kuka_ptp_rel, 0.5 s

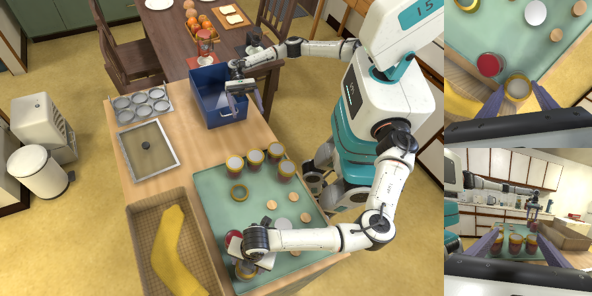R joints 68 31 -74 61 -22 77 -95, 507 -11 183, -28 96 -9, 96 28 0, 104. L joints 96 67 -97 61 -87 90 -112, 485 571 97, 0 0 -100, -96 28 0, 73. Torso joints 386. Base. Camera 553 795 1068, 4 -57 -82, -100 -8 0

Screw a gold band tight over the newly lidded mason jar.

R: PTP_REL {A1 -0.10, A2 0.36, A3 0.09, A4 0.44, A5 0.07, A6 -0.05, A7 -0.06}
L: PTP_REL {A1 3.18, A2 -0.12, A3 1.10, A4 0.18, A5 -1.03, A6 4.02, A7 8.15}
L: GRIP(65.5)
